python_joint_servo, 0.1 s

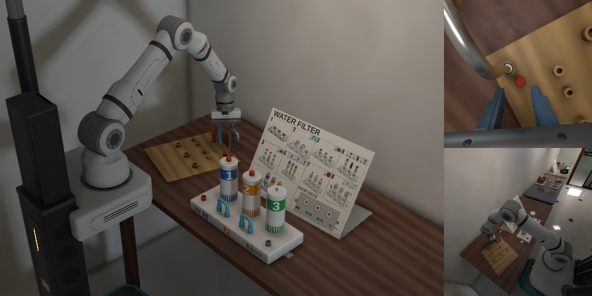R joints -8 52 92 -12 46 -35, 611 46 71, -14 -17 -98, -79 61 1, 33. Torso joints 538. Base. Camera -796 -1515 1375, 56 63 -54, 75 -67 0
arm.servo_j([-0.143, 0.907, 1.602, -0.206, 0.808, -0.614])
arm.gripper.move(0.033)
torso.move(0.538)
base.move(0.000, 0.000, 0.000)

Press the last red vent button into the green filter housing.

arm.servo_j([-0.143, 0.923, 1.600, -0.208, 0.790, -0.610])
